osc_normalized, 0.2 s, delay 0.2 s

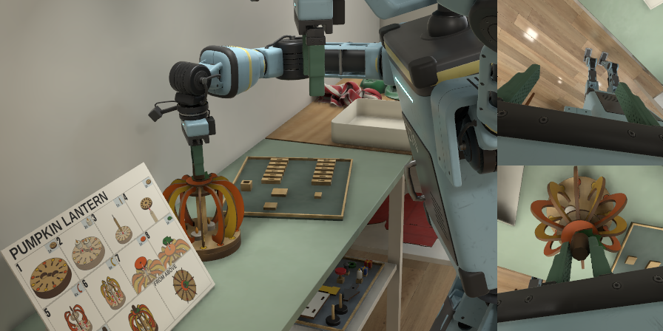R 547 -228 196, -1 0 -100, 21 -98 0, 25. L 322 288 531, 0 0 -100, 0 -100 0, 110. Base. Camera 407 1362 812, 1 -93 -36, -100 0 -5

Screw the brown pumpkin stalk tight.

[0.000, 0.002, -0.003, -0.005, 0.004, -0.332, 1.00, 0.000, 0.000, 0.000, 0.000, 0.000, 0.000, -1.00, 0.000, 0.000, 0.000]
